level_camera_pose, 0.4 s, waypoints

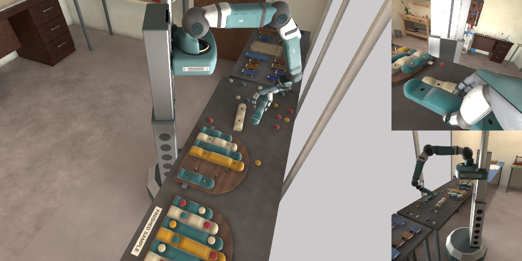R 374 915 1004, -19 88 -44, -90 2 43, 40, tips 15 19 124, 21 73 125, 4 74 126. Base. Camera 997, 2 74 67, 100 -2 0
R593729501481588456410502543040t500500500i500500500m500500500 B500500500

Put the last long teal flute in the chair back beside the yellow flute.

R587719489477581446437530572025t502518497i500489498m500493498
